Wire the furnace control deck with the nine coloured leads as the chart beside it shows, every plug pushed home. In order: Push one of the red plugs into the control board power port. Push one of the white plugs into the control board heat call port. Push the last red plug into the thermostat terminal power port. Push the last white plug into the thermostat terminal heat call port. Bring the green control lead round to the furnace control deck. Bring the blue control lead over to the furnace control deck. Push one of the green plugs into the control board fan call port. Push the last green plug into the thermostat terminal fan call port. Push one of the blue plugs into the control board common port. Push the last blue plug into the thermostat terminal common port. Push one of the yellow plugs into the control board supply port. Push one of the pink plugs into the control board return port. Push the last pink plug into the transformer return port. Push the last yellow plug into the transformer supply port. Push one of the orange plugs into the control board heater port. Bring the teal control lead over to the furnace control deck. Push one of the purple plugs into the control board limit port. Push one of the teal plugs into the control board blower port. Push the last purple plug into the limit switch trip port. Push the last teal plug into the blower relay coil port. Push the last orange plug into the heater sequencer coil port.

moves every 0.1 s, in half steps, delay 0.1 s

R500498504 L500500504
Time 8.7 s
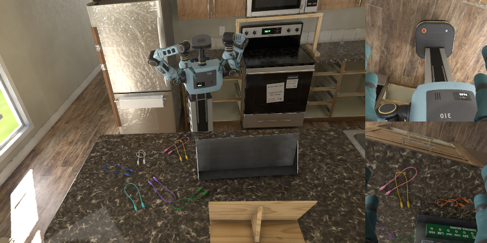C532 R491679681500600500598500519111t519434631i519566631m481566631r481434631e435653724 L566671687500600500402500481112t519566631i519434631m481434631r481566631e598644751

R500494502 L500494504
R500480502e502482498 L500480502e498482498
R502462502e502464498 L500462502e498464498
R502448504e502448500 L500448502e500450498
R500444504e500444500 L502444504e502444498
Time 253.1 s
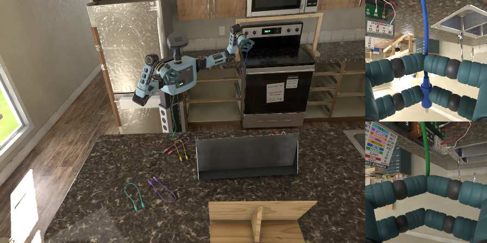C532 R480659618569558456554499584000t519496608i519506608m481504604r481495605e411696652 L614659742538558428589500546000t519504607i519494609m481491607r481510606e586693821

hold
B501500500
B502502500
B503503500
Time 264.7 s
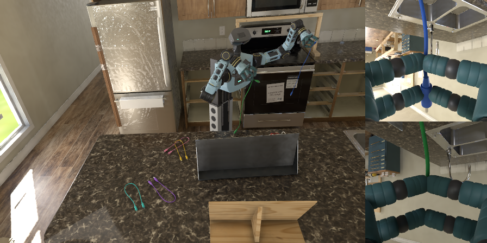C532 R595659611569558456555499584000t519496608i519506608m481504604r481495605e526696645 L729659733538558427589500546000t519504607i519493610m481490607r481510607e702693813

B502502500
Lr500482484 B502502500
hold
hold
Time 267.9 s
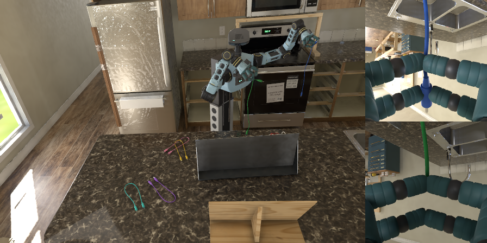C532 R596659611569558456555499584000t519496608i519506608m481504604r481495606e527696645 L730659734538558427589500546000t519504607i519494610m481490607r481510607e704693813

hold
hold
hold
hold
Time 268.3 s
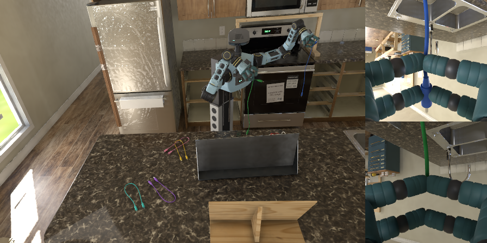C532 R596659611569558456555499584000t519496608i519506608m481504604r481495606e527696645 L730659734538558427589500546000t519504607i519494610m481490607r481510607e704693813

hold
hold
hold
hold
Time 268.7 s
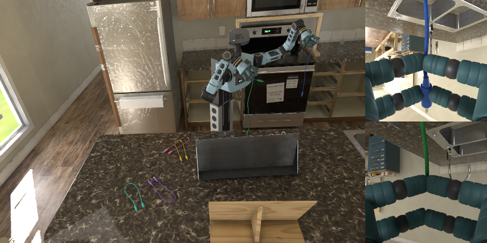C532 R596659611569558456555499584000t519496608i519506608m481504604r481495606e527696645 L730659734538558427589500546000t519504607i519494610m481490607r481510607e704693813

hold
hold
hold
hold
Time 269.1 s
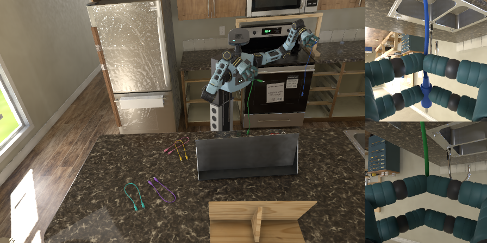C532 R596659611569558456555499584000t519496608i519506608m481504604r481495606e527696645 L730659734538558427589500546000t519504607i519494610m481490607r481510607e704693813

hold
hold
hold
hold
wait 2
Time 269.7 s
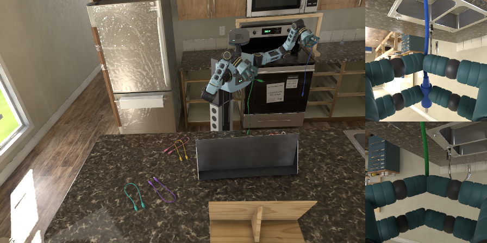C532 R596659611569558456555499584000t519496608i519506608m481504604r481495606e527696645 L730659734538558427589500546000t519504607i519494610m481490607r481510607e704693813

hold
hold
hold
hold
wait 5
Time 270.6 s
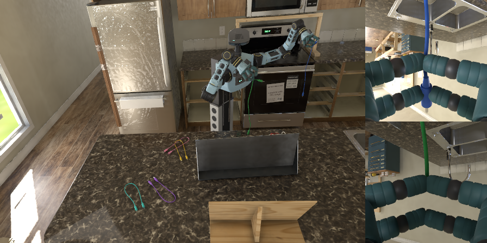C532 R596659611569558456555499584000t519496608i519506608m481504604r481495606e527696645 L730659734538558427589500546000t519504607i519494610m481490607r481510607e704693813

hold
hold
hold
hold
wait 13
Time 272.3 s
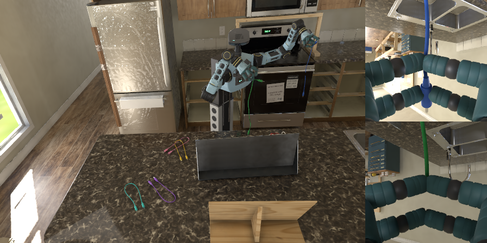C532 R596659611569558456555499584000t519496608i519506608m481504604r481495606e527696645 L730659734538558427589500546000t519504607i519494610m481490607r481510607e704693813

hold
hold
B502499500
B509492501
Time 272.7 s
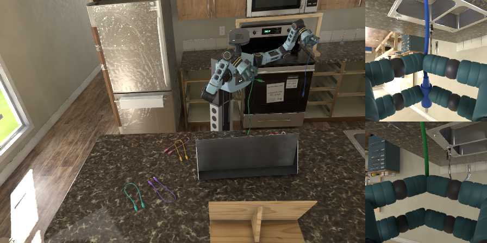C532 R596659611569558456555499584000t519496609i519506608m481504604r481495606e527696645 L730659734538558427589500546000t519504607i519494610m481490607r481510607e704693813

B519483503
B526477504
B524479503
B514488501
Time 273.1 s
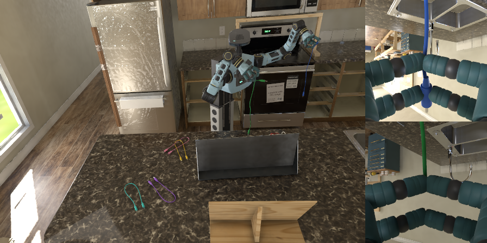C532 R597658603569557456554500584000t519496609i519506608m481504604r481495606e528696635 L731659727538557427589500546000t519504607i519494610m481490607r481510607e703693804

hold
hold
hold
hold
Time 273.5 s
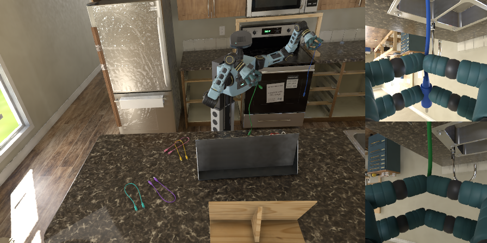C532 R597659597569558456554499584000t519496608i519506608m481504604r481495606e528696630 L731659721538558428588499547000t519504607i519494610m481490607r481510607e703693800

Li500520478
hold
hold
hold
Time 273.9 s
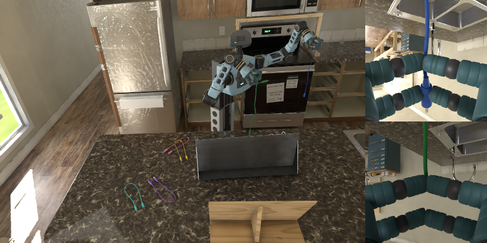C532 R598660596569558456554499584000t519496609i519506608m481504604r481495606e529696631 L731660720538558428589500546000t519504607i519494610m481490607r481510607e703693799

hold
hold
hold
hold
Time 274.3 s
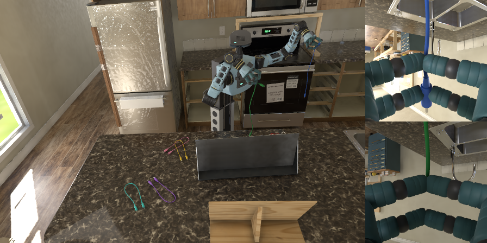C532 R597659598569558456554499584000t519496608i519506608m481504604r481495606e528696631 L731659722538557428589500547000t519504607i519494610m481490607r481510607e703693800

hold
hold
hold
hold
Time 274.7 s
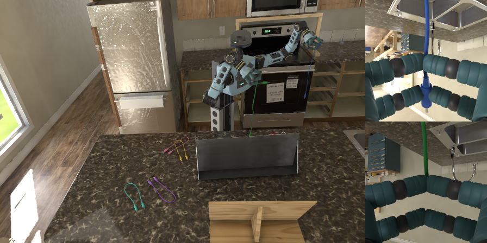C532 R598659597569558456554499584000t519496608i519506608m481504604r481495606e529696631 L731659721538558428589500546000t519504607i519494610m481490607r481510607e703693800

hold
hold
hold
hold
